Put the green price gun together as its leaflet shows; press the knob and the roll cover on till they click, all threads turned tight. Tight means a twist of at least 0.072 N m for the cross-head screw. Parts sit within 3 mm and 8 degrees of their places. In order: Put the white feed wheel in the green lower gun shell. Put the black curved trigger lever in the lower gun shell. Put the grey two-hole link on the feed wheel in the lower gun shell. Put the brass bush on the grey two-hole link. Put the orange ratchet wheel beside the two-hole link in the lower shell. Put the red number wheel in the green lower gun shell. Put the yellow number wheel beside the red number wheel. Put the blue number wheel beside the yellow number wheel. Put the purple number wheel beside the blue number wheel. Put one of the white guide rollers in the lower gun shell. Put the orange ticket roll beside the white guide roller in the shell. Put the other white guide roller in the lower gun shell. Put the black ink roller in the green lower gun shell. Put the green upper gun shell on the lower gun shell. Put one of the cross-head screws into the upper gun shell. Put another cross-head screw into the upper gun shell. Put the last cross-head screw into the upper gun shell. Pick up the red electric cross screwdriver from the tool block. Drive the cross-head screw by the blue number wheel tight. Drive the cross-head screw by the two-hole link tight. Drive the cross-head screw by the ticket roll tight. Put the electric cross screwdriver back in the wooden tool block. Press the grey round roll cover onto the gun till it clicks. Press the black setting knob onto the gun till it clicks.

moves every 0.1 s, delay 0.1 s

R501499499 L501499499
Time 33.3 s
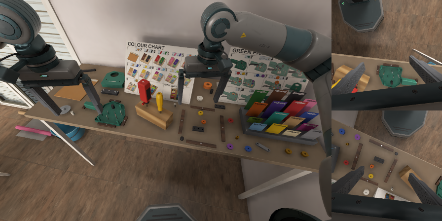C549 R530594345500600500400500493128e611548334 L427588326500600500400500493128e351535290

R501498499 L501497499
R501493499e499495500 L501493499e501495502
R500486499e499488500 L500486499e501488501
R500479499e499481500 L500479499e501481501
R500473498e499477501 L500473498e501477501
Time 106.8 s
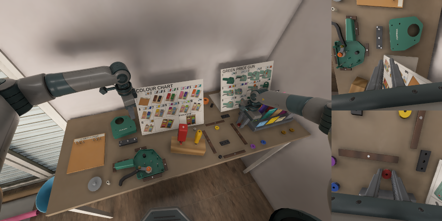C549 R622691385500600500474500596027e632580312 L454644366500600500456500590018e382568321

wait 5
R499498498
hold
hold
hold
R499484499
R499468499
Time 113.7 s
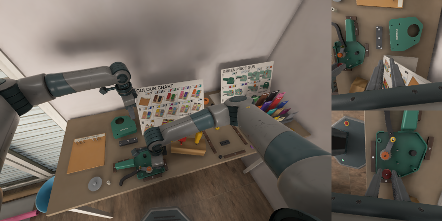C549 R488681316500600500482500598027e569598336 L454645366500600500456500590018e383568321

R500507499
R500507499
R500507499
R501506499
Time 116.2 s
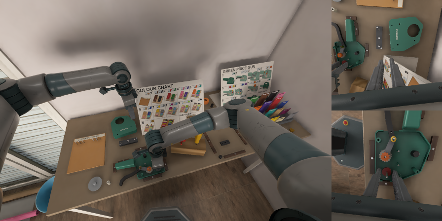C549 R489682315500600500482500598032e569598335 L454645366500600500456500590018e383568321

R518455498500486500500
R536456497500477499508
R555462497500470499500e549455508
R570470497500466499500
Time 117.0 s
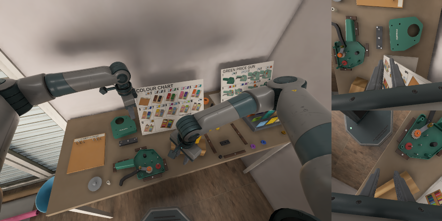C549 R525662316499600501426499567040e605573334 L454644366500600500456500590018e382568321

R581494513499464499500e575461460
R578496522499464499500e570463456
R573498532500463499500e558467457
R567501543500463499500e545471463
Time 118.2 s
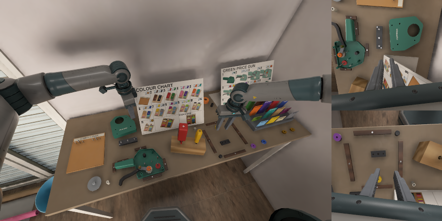C549 R580667368499600499400499490040e633555317 L454643366500600500456500590018e382568321

R512541541
R506541524
R502534510
R500523502
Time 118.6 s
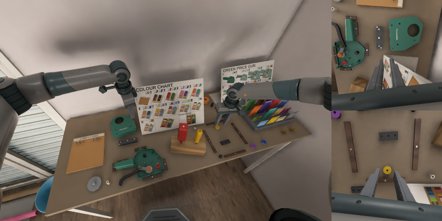C549 R584681379499600499400499490040e626564322 L454643366500600500456500590018e382568320

R499512499
hold
hold
hold
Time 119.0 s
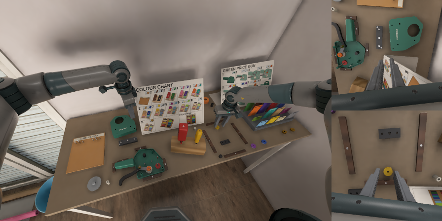C549 R584684379500600500400500490040e625566322 L454643366500600500456500590018e382568321

hold
hold
R498499498
R497498498
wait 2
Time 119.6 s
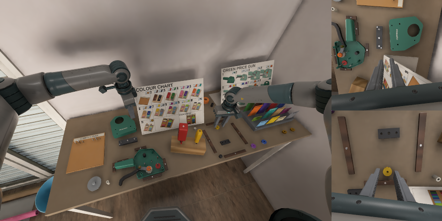C549 R583684379500600500400500490040e625566323 L454643366500600500456500590018e382568321

hold
R499504499
R498508499
R498510499
R498508499
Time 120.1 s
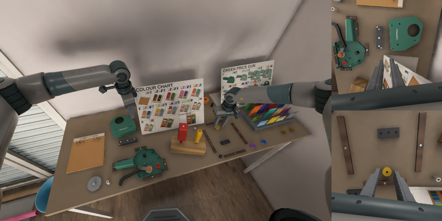C549 R583686379500600500400500490040e624568323 L454643366500600500456500590018e382568321

R499506499
R499505499
R500503499
R500502499
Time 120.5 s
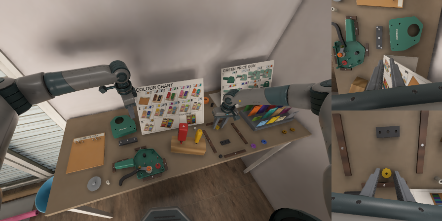C549 R583689379500600500400500490040e623569323 L454643366500600500456500590018e382568321

hold
hold
hold
R499499498500500499460
hold
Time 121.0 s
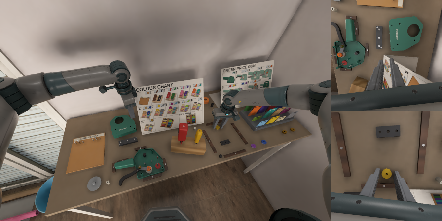C549 R583689379500600500400500490040e623570323 L454643366500600500456500590018e382568321

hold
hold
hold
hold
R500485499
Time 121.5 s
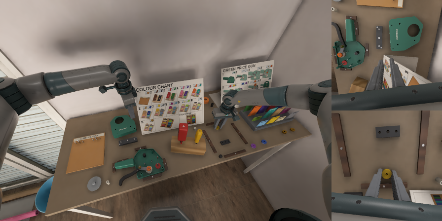C549 R583689379500600500400500490026e623569324 L454643366500600500456500590018e382568321

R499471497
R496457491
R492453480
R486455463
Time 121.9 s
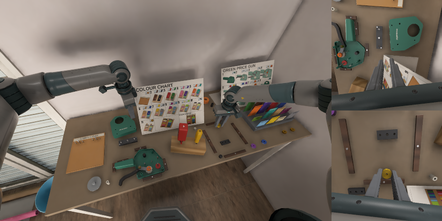C549 R582678376500600501400500490027e627562321 L454643366500600500456500590018e382568320

R479460447e521474484
R474468435499501501500e519479484
R470473430499504501500
R467478428499513501500
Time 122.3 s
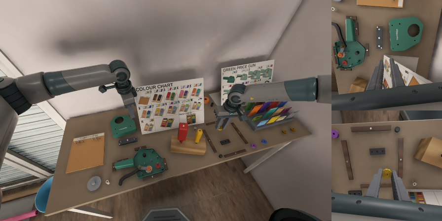C549 R574665357500600501400500492026e635554315 L454642366500600500456500590018e382567321

R464482428499523500500
R460485430499530500500
R454487433499533500500
R447490440499534501500e475515523
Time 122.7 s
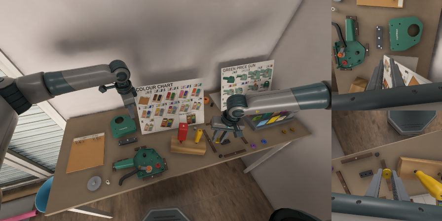C549 R562660334500600501402500522026e636555314 L454642366500600500456500590018e382567321

R440493446499534501500e462520533
R433496457499534501500e446525541
R427500466499534500500e434531545
R423503477500534500500e425533544
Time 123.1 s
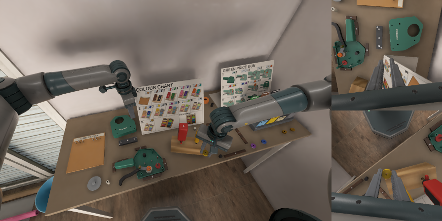C549 R540659319500600500419500558026e620564327 L454643367500600500456500590018e382568321

R421505484500534500500e421535538
R420507491500535501500e421534530
R421510494500535501500e422534522
R423515498501534501500
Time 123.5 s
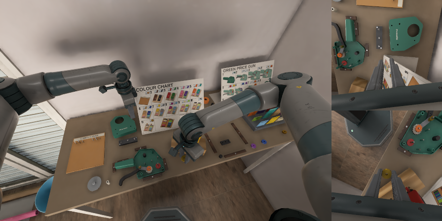C549 R514661314501600499448501586026e592575338 L454643366500600500456500590018e382568321

R427520500501532501500
R439525502501526501500
R454529503501518501500
R472527502501510501500
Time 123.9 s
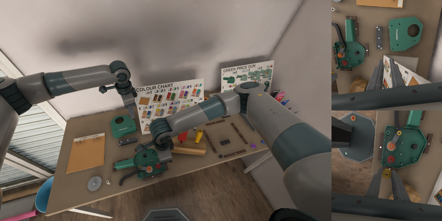C549 R492669315501600499478501598026e571587340 L454643366500600500456500590018e383568321

R486523501
R496514500
hold
hold
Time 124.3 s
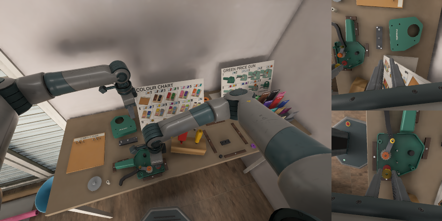C549 R488675315500600500482500598026e568592338 L454643366500600500456500590018e382568321

hold
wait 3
R502499500
R503500500
hold
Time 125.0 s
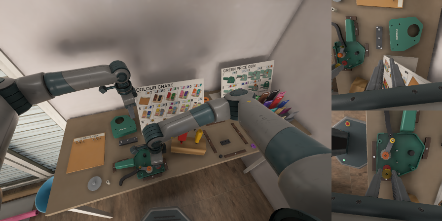C549 R488675316500600500482500598026e568592338 L454643366500600500456500590018e383568321

hold
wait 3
R501501499501500500500
R501502499
R501503499
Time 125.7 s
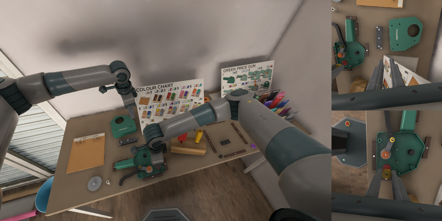C549 R489676316500600500482500598026e568592338 L454643366500600500456500590018e383568321

R501502499
R501502499
R501502499
R501503499
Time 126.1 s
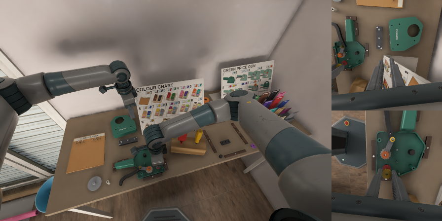C549 R489677316500600500482500598026e568593338 L454643366500600500456500590018e383568321

R500504499
R501505499
R501506499
R501506499
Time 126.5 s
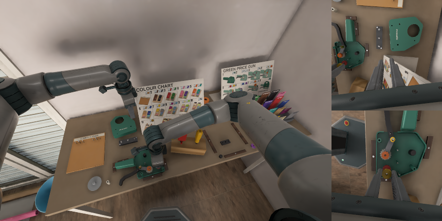C549 R489679316500600500482500598026e568594337 L454643366500600500456500590018e383568321

R501506499
R501506499
R501507499
R501507499
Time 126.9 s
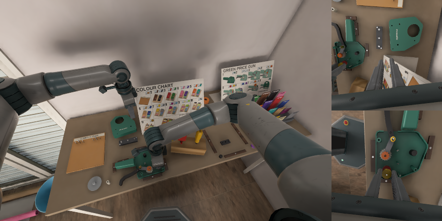C549 R489681316500600500482500598026e568595337 L454643366500600500456500590018e383568321

R500507499
R500506499
R500506499
R501506499
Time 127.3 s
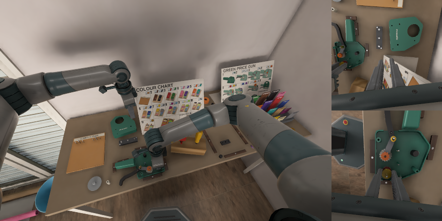C549 R489684316500600500482500598026e568597336 L454643366500600500456500590018e383568321

R501507499
R501506499
R501504499
hold
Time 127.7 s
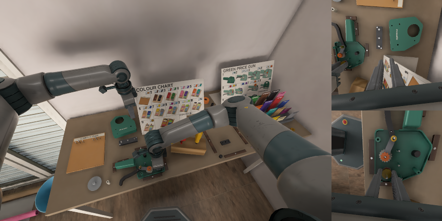C549 R489686316500600500482500598026e568598336 L454643366500600500456500590018e383568321

hold
R501500499
hold
hold
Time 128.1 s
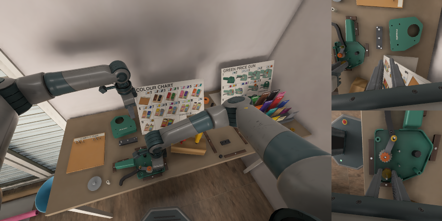C549 R489686316500600500482500598026e568598336 L454643366500600500456500590018e383568321

hold
R501500499500500500510
R501500499500500500506
hold
hold
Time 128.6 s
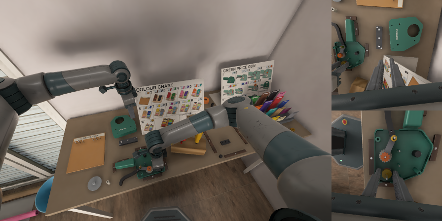C549 R489687316500600500482500598032e568598335 L454643366500600500456500590018e383568321

R500493499
R500482499e500487506
R501469499
R503461499
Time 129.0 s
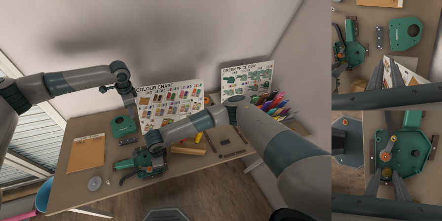C549 R489682316500600500482500598032e568595337 L454643366500600500456500590018e383568321

R514457498
R531456497
R551459496499500500508
R566465496
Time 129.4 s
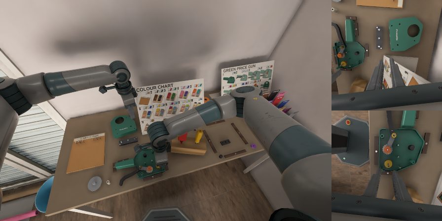C549 R497668315500600501482499598040e577586339 L454643366500600500456500590018e383568321

R576473498e577471487
R580480500e583472479
R582486504e585472470
R582491507e586474461
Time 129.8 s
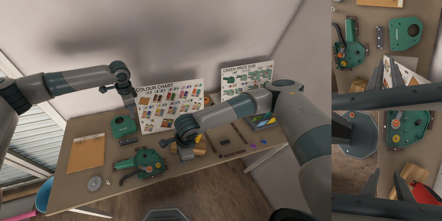C549 R523660316499600500482500598040e604577333 L454643366500600500456500590018e382568321

R582494511e583474453
R581497514e578476447
R580500517e571477443
R580502520e563478441
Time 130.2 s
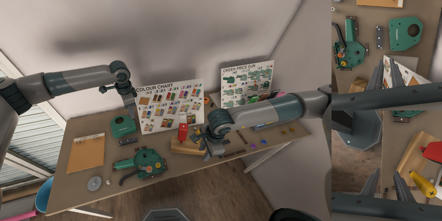C549 R550659321499600500482500598040e632568316 L454643366500600500456500590018e382568321

R579504521e554479442
R579505523
R578506523
R578506525
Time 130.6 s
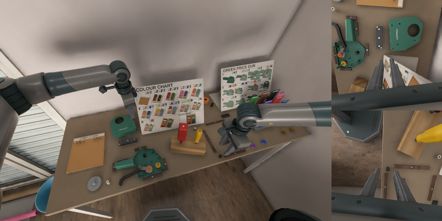C549 R577661329500600500482500598040e649562296 L454643367500600500456500590018e382568321

R577507525
R577507525
R577507525
R577507525e510495478
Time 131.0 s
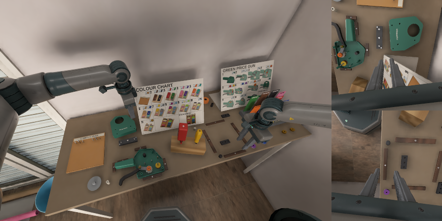C549 R603663338499600499482500598040e657560282 L454643367500600500456500590018e382568321

R577508525e506496486
R577510525e503497493
R576514524
R573520522
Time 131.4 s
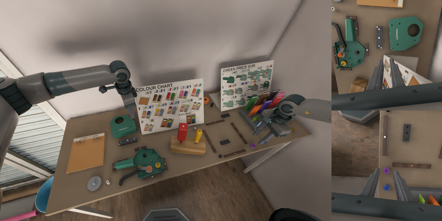C549 R630667348499600499482500598040e658559278 L454643367500600500456500590018e382568321

R562527518
R544535513
R526537508
R512532503
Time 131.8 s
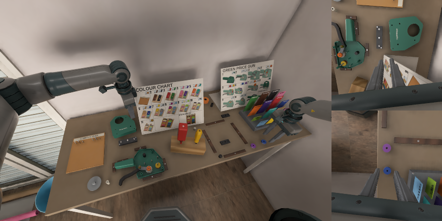C549 R647678353499600499482501598040e656563282 L453643367500600500456500590018e381568321

R503522501
R500511499
hold
hold
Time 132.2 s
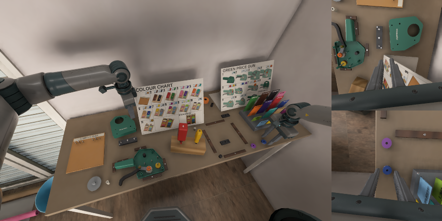C549 R649684353500600500482500598040e655566284 L454643366500600500456500590018e382568321

hold
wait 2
R497498499
R496498499
hold
